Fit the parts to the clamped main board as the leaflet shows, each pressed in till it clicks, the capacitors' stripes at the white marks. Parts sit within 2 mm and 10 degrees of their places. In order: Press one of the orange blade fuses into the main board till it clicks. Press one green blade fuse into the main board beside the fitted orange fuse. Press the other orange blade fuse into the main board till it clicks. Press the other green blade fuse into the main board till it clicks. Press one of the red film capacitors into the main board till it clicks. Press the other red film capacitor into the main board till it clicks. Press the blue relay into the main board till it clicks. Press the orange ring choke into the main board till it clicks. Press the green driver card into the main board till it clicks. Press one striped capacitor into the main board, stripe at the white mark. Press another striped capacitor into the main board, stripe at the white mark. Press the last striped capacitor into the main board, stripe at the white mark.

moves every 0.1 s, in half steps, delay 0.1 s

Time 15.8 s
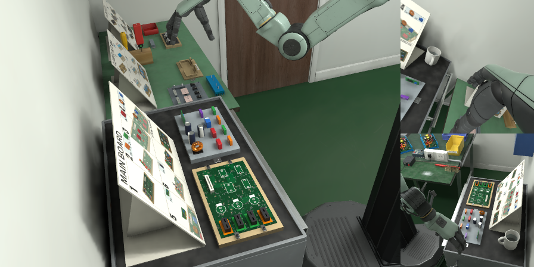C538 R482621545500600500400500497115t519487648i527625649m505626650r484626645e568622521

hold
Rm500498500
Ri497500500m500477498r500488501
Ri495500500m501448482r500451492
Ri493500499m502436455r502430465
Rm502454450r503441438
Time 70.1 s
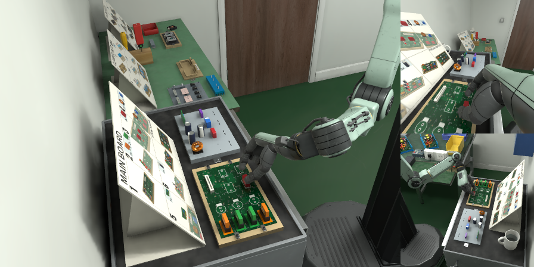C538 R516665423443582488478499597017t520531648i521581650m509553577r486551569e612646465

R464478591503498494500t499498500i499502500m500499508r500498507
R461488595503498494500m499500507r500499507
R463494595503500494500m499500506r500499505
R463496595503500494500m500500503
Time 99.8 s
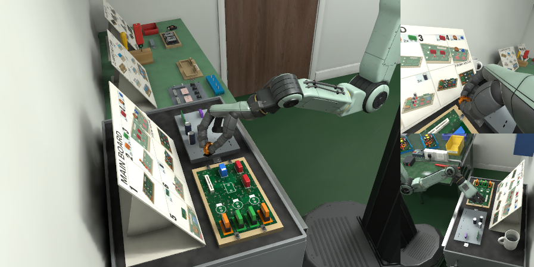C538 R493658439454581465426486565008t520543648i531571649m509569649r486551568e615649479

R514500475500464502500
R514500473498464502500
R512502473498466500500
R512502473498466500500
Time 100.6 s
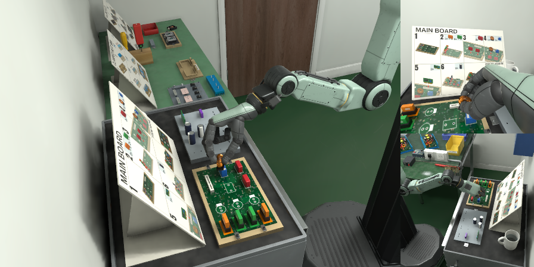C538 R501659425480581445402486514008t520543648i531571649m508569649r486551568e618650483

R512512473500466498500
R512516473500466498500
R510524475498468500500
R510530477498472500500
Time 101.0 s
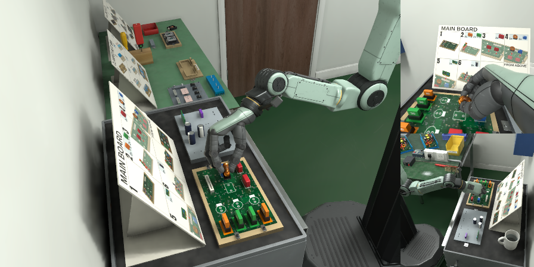C538 R504663418495581442402486489008t520543648i531571649m508569649r486551568e615649483

R505526486500482500500
R502518496
R502512500
hold
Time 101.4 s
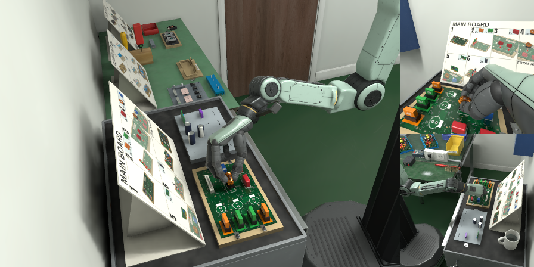C538 R505668417500581442403486481008t520543648i531571649m508569649r486551568e614649482

hold
hold
R500502500498500504500
R502502500497500508500
R502502500499500506500
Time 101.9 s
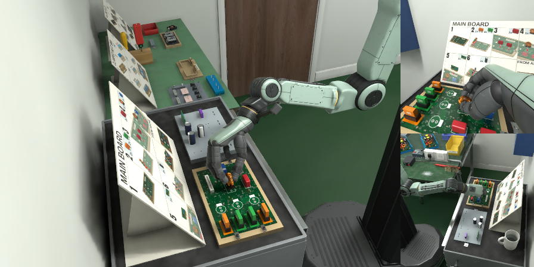C538 R505668417498581441403484481008t520543648i531571649m509569649r486551568e616649483

R500502500500500504500
R500504500
R500506500
R500508500
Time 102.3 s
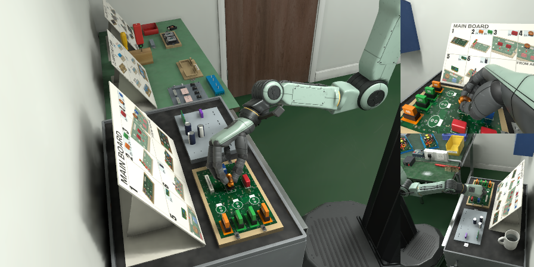C538 R505669417496580441404481481008t520543648i531571649m509569649r486551568e616649483

R500510500
R500512500
R500514500
R500516500
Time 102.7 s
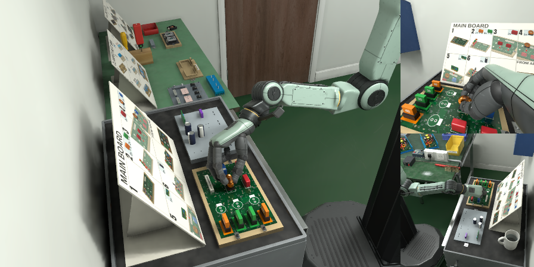C538 R505669417496580440404481481007t520544648i531571649m509570649r486551568e616649483

R500516500
R500516500t501518494i498489496m499490495
hold
hold
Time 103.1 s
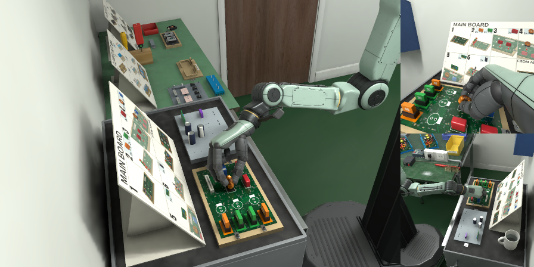C538 R505670417496580440404481481007t520544648i531571649m509570649r486551568e617649483

R500506500
R500502500t501514495i499492497m499492496
R500502500t500505499i500497499m500497499
R500502500t501500500i500501500m500501500
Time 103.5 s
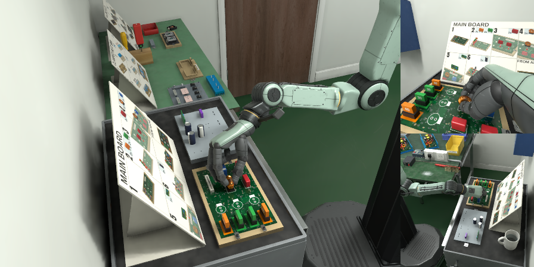C538 R505670417496580441404481481009t520543648i531571650m509570650r486551568e617650483

Rt500499500
Ri499501500
Rt500499500m500501500
Ri500501500
R500498500
R498494498t500499500
R498482498
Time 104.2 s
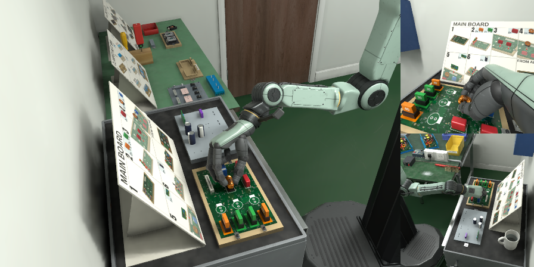C538 R505670417496580441404481481013t520541648i531574650m509572650r486551568e616650483

R500466500t499498500i500499500m499499500r500497512
R497442508t500502500
R490424519t500509498i499497499m499496498r500499507
R480424540502500498500t501517495i499493498m500493497r500501498
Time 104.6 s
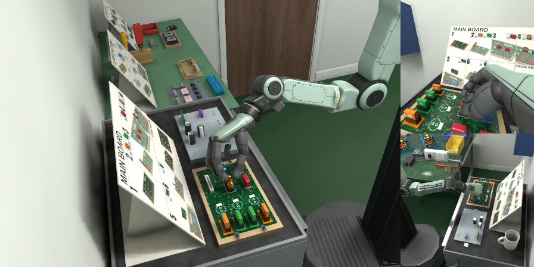C538 R505660418496580441404481481013t520540648i531573650m508572650r487548578e613649483

R472434564504500498500t502519493i498491497m500491496r500500496
R467448579504500500500t499493502i501503501m500503502r500499503
R462462587504502500500i501504502m500506503
R460472589504502500500t499488504
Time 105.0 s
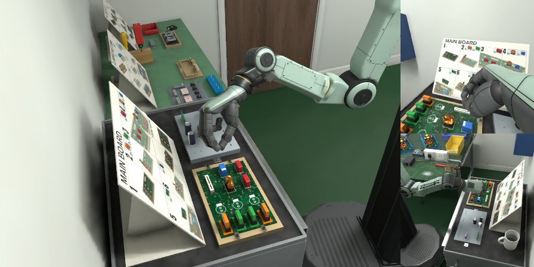C538 R498647432495582443404481482001t520549646i530569649m508568648r487548578e604647485

R460480591504502500500
R460490591504502498500
R460494591506502499500
R460500593
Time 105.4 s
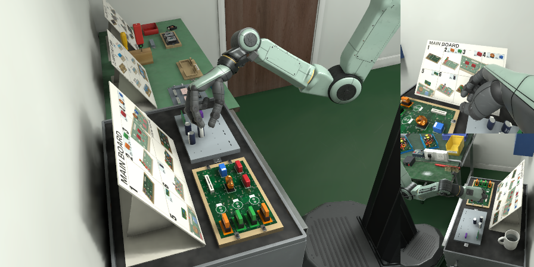C538 R490643453495583445403482483011t519541649i531571650m508571650r487548580e595644490

R462504593504502500500
R462510591506502501500
R460518591506502501500
R460526587504502500500
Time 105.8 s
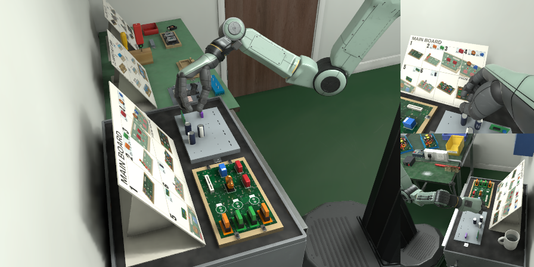C538 R481645474494585448403483483011t519541649i531571650m508571650r487548580e587640498

R464534585506502501500
R469544578
R472552564504502500500
R480554544
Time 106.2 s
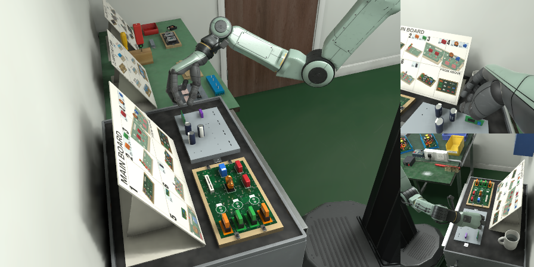C538 R473654492494586450403483483011t519541649i531571650m508571650r487548580e582636504

R490550525
R495538510
R498522502502502502500
R500510500
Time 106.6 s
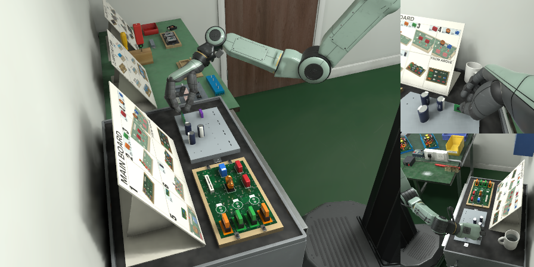C538 R471663497494587451403483483011t519541649i531571650m508571650r487548580e582636505

R502504500
hold
hold
R500500498
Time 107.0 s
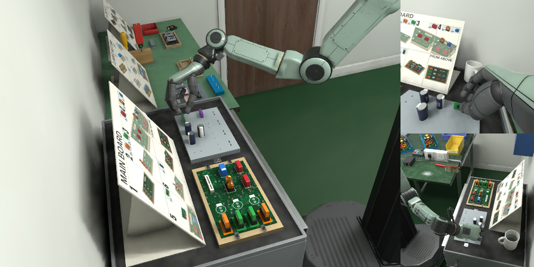C538 R471664497493587451403483484011t519541649i531571650m508571650r487548580e583637505

hold
hold
hold
R500516500
R500530500
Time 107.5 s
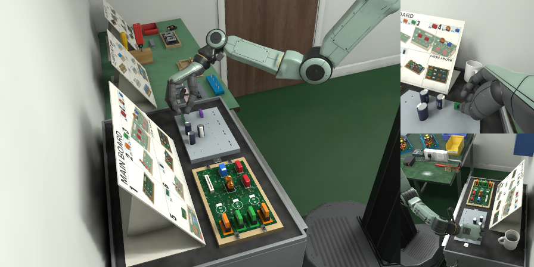C538 R471665497493587451403483484011t519541649i531571650m508571650r487548580e583637505

R500530500
R500522500
R500514500
hold
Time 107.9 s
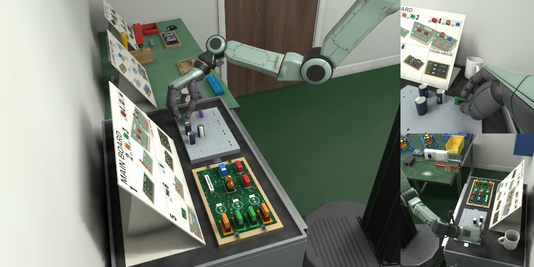C538 R471670497493587451403483484011t519541649i531571650m508571650r487548580e584637505

hold
Rt500502500i500498500m500498500
Rt500505500i500495500m500495500
Ri500495500
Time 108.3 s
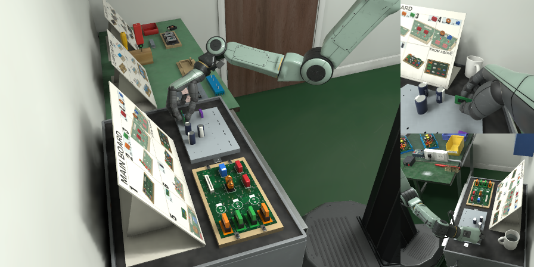C538 R471671497493587451403483484007t519543649i531569650m508569650r487548580e584637505

Rt500505500i500495500m500495500
Rt500499500i500494500m500495500
Rt500503499i499498499m500498499r500500499
Rt501511496i499496498m500496497r500501497
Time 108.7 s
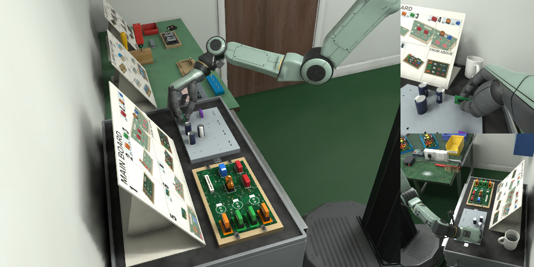C538 R471671497493587451403483484002t519543649i531564650m508565650r487548580e584637505

Rt502519493i498495497m500494496r500500496
R500498500t502518493i499494497r500500496
R500484500t502517494i498492497m499492496r500500497
R500468498r500500497
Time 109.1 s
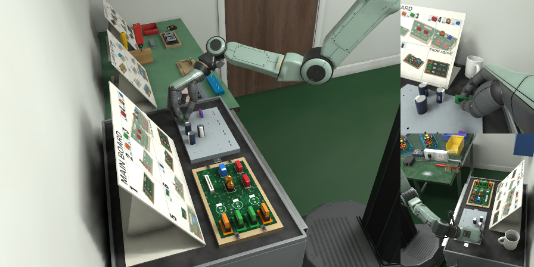C538 R471670497493587451403483484000t520547648i531565650m509566650r487548575e584637505

R503446484r500500497
R509430467500500498500r500501497
R515430445r500501497
R521440428500498498500
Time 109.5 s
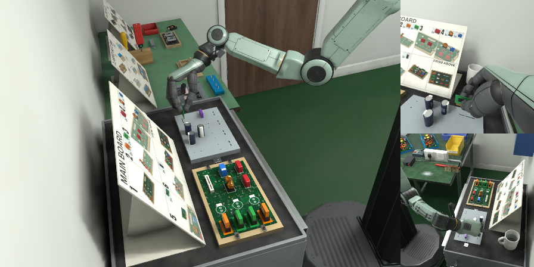C538 R473656490493587451403483484000t520547648i530565650m508565649r486549571e584638502

R524452414r500501497
R524464408500498498500
R527474404500496496500
R527482404r500502499
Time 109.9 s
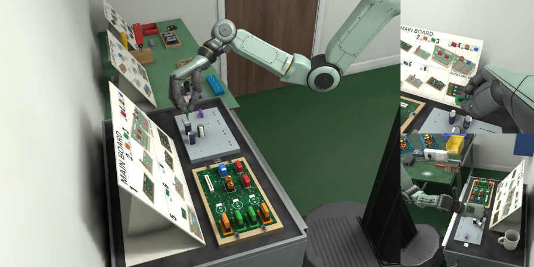C538 R478647470495588452403485482000t520547648i530565650m508565649r486550568e586640495

R527490402498498498500
R527496402498498498500
R527504402
R525510404500498498500
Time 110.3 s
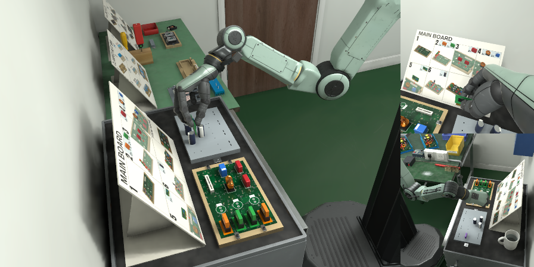C538 R484646448497588452403486481000t520547648i530565650m508565649r486552568e591642487

R525522406
R524532408498498498500
R523544418
R520552432500498500500
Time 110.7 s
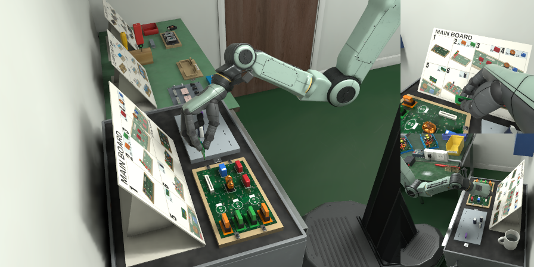C538 R489653428499588452403488480000t520547648i530565650m508565649r486552568e595644480

R514556453
R508552475
R503540490
R500524498
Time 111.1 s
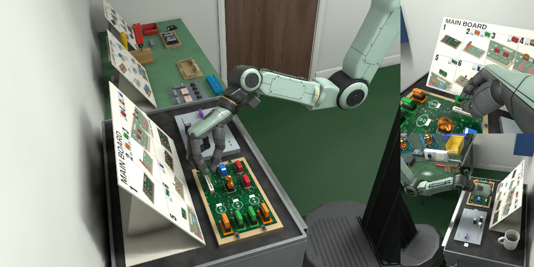C538 R492664420499588452403488479000t520547648i530565650m508565649r486552568e600645479

R500510502
R500504502
R500502500
hold
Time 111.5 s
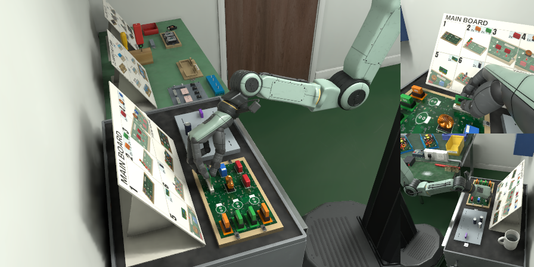C538 R491666420499588452403488479000t520547648i530565650m508565649r486552568e600645479

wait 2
R502502500
R502504500500502500500
R500504500
R500504500
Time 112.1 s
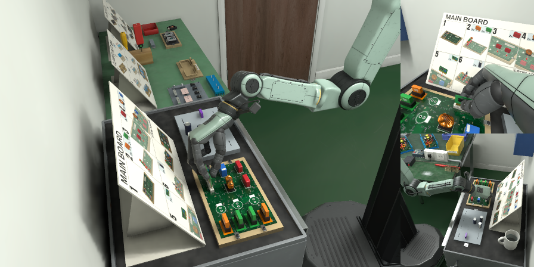C538 R492667420499588452403488480000t520547648i530565650m508565649r486552568e601646479

R500506500
R500510500t501516495
hold
R500508500
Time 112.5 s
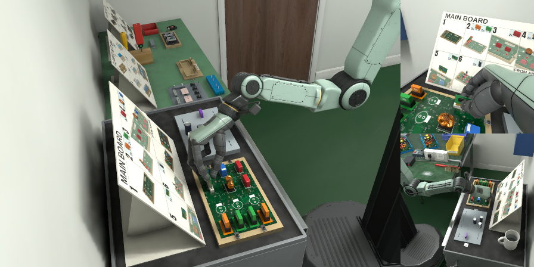C538 R492667420499588452403488480000t520547648i530565650m508565649r486552568e601646479

R500508500
hold
hold
R500510500t502523491i498488495m499489495
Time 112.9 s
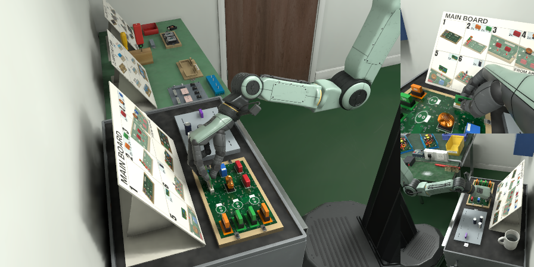C538 R492668420498588452403487480000t520547648i530565650m508565649r486552568e601646479

R500514500t503527489i497486494m499487494
R500516500t503528488i497485494
R500518500m499487493
R500520500
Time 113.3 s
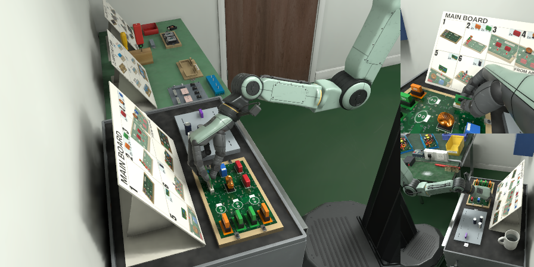C538 R492668421498587452403487480000t520547648i531565650m509565649r486552568e601646479

R500522500
R500524500
R500522500
hold
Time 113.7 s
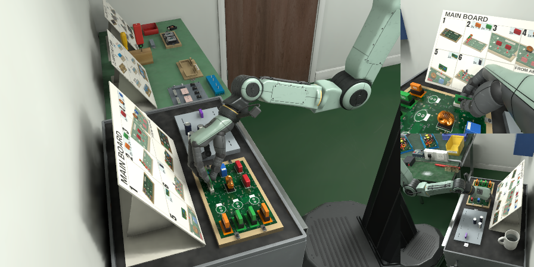C538 R492669420498587451403487480000t520547648i531565650m509565649r486552568e601646480

R500522500
hold
hold
R500512498
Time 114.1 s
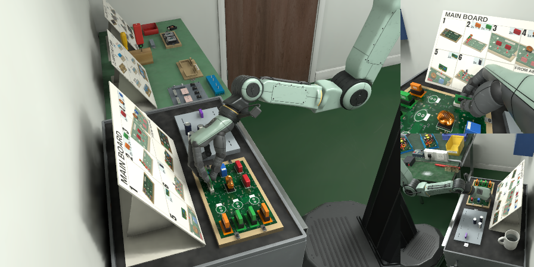C538 R492669421498587451403487480000t520547648i531565650m509565649r486552568e601646480

R500504498t502521491i497489495m498490495
R500502498t501507498i499496499m499496499
Rt501500500i500501500m501500500
Rt501500500m501501500
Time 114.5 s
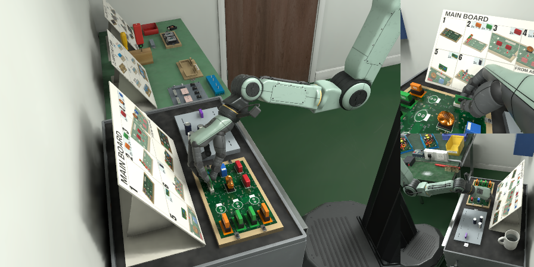C538 R492669420499588452403488480001t520546648i531566650m509566650r486552568e601646479

Rt500500499i500501500
Rt500499500i500501500m500501500
Rt500498500i500502500m500502500
Rt500498500m500502499
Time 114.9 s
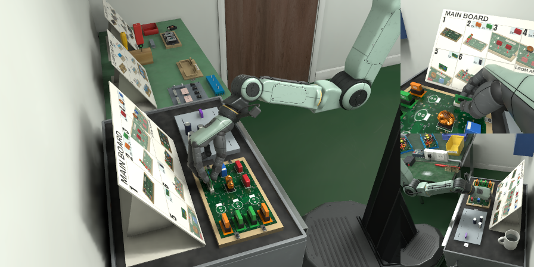C538 R492669420499588452403488480004t520544648i531568650m510568650r486552568e601646479

hold
Ri500502500m499501500r500498504
Rm499501501r500499506
R500498500t499499501m499501501r500499506
R500494500r500499506
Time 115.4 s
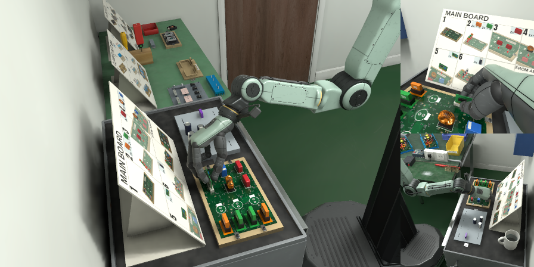C538 R492669420499588452403488480008t520543648i531570650m509570650r486551572e601646479

R500484500r500498505
R500470500r500498505
R500452500
R500442500
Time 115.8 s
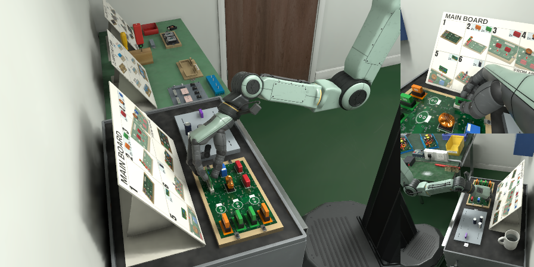C538 R492664420499588452403488480009t519542649i531570650m508570650r487548579e600645479

R498458500
R498484500
hold
hold
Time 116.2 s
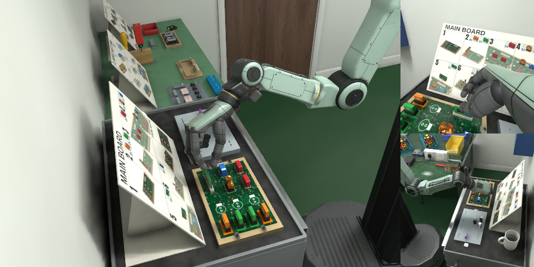C538 R492657420499588452403488480009t519542649i531570650m508570650r487548580e598645478

Rt500499500i500503501
Rt499487502i499516503m499493493
Rt500468503i496535503m498480471
Rt500457500i492544499m499483453
